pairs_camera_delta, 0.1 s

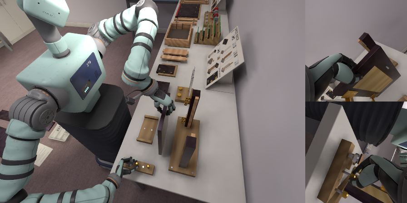R -81 301 697, 84 5 54, -33 -74 59, 5, tips 13 26 104, 13 51 106, 5 37 62. L 43 42 579, 5 61 79, -97 -17 19, 10, tips 13 -32 104, 17 -55 105, 4 -55 105. Base. Camera 795, -6 -61 -79

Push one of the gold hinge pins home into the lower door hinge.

R: position x=+0 y=+0 z=+0 grip=-3 thumb thumb_x=+0 thumb_y=+1 thumb_z=+0 index index_x=+0 index_y=-2 index_z=+0 middle middle_x=+0 middle_y=+0 middle_z=+0 | L: position x=+12 y=-2 z=+2 rotation rx=+0.0 ry=+5.5 rz=+6.5 grip=-10 thumb thumb_x=+1 thumb_y=-17 thumb_z=-7 index index_x=+0 index_y=+11 index_z=-3 middle middle_x=+0 middle_y=+7 middle_z=-3 | base forward=+0 left=+0 turn_left=+0.0
